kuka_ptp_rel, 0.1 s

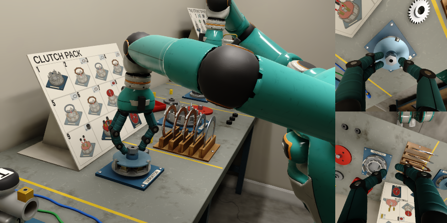R joints 130 92 -60 122 123 -108 -23, 377 -256 203, 0 0 -100, 0 100 0, 17, tips 0 -18 146, 12 16 147, -12 16 147. L joints 132 50 -87 84 -73 87 -91, 563 69 76, 0 0 -100, -89 -46 0, 32, tips 0 25 146, 12 -24 146, -12 -24 146. Torso joints 341. Base. Camera 469 811 406, 2 -95 -30, -99 -6 10

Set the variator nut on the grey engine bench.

R: PTP_REL {A1 -0.07, A2 0.06, A3 -0.03, A4 0.08, A5 -0.02, A6 0.08, A7 -0.02}
R: GRIP(17.8)
L: PTP_REL {A1 -0.34, A2 -0.14, A3 0.41, A4 -0.01, A5 -0.40, A6 0.34, A7 -12.43}
L: GRIP(25.8)
L: SET_thumb({thumb_x 0.0, thumb_y -3.5, thumb_z -1.0})
L: SET_index({index_x 0.0, index_y 2.9, index_z -1.2})
L: SET_middle({middle_x 0.0, middle_y 2.1, middle_z -0.5})
